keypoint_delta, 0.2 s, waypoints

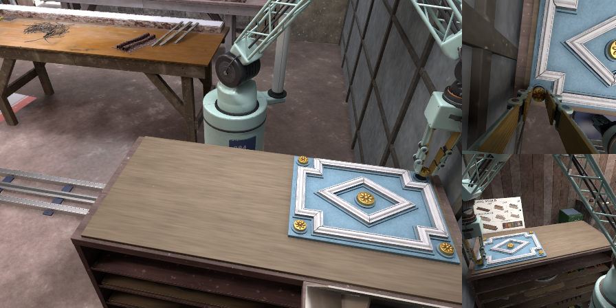R 627 710 806, 0 100 0, -98 0 19, 33. Base. Camera 786, 1 64 77, 100 -1 0

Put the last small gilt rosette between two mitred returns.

R500510500492499502508499499 B500500500
